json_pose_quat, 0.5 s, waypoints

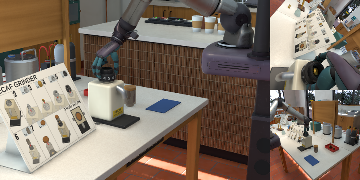R 568 74 204, -1 0 -100, 59 80 -1, 67, tips 13 6 124, 23 88 126, 7 88 125, -10 42 56, -22 42 51. Base. Camera -216 1616 675, 37 -88 -30, -92 -39 1
{"arm": {"position": [0.568, 0.074, 0.204], "rotation": [0.003, -0.312, -0.950, 0.002], "gripper": 0.067, "thumb": [0.013, 0.006, 0.124], "index": [0.023, 0.088, 0.126], "middle": [0.007, 0.088, 0.125], "ring": [-0.010, 0.042, 0.056], "little": [-0.022, 0.042, 0.051]}, "base": [0.000, 0.000, 0.000]}

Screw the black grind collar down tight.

{"arm": {"position": [0.568, 0.073, 0.203], "rotation": [0.000, -0.444, -0.896, 0.005], "gripper": 0.052, "thumb": [0.022, 0.029, 0.123], "index": [0.022, 0.077, 0.126], "middle": [0.007, 0.076, 0.124], "ring": [-0.010, 0.043, 0.056], "little": [-0.021, 0.041, 0.051]}}
